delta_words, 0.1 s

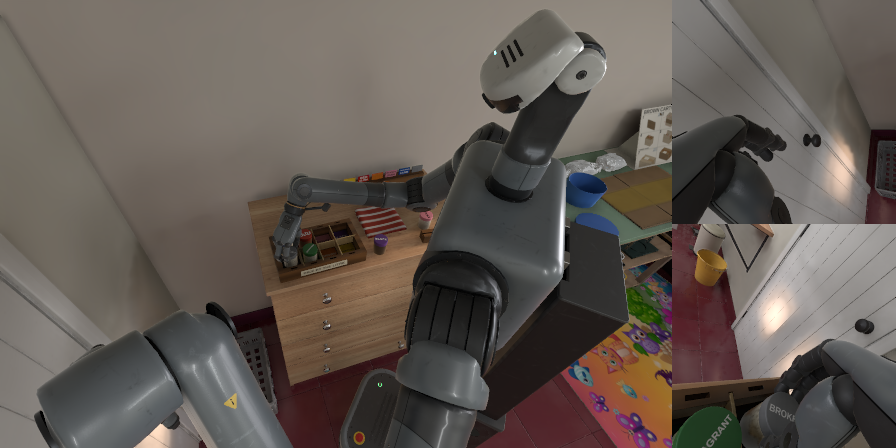R -129 836 681, -5 100 2, -44 0 -90, 41, tips 17 17 124, 26 73 125, 6 74 124, -14 43 56. L -246 464 140, 0 100 0, 89 0 -45, 96, tips 17 13 122, 29 -106 123, 6 -107 125, -18 -107 121. Base. Camera 920, 2 72 70, 100 -2 0

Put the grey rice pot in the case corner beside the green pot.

R right 1 down 8 tipaway 0 close 15t501513498i499494499m500493498r500500500 L right 1 B500500500
